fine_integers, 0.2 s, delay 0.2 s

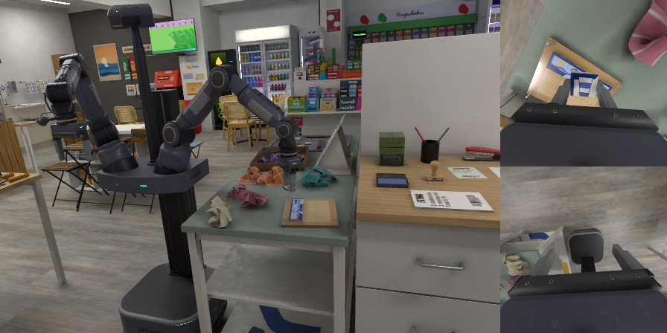R 446 5 306, 0 0 -100, 0 -100 0, 110. L 144 699 115, 0 -1 -100, -81 -58 0, 49. Base. Camera 1364 984 576, -90 -32 -28, -32 95 -8
44586,461,30565,31404,0,-23,11000,14427,69894,11519,27912,-14331,62,4891,0,0,0

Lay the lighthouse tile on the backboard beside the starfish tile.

44569,453,30566,31401,0,-17,11000,19170,77036,7164,24688,-19482,-39,4292,25,27,1
